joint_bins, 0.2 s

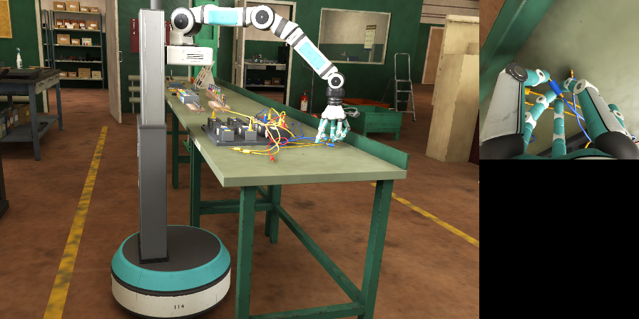R joints 30 79 53 1 46 159, 663 -338 892, 4 -1 -100, -99 16 -4, 94, tips 0 -39 144, 13 -4 147, 60 83 140, -15 19 146, -12 -3 147. Torso joints 893. Base. Camera -199 -1914 1259, 26 93 -26, 96 -26 4

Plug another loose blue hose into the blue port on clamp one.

127 127 123 125 139 131 151 128 129 129 128 128 128 128 128 128 128 128 129 128 128 128 128 128 128 128
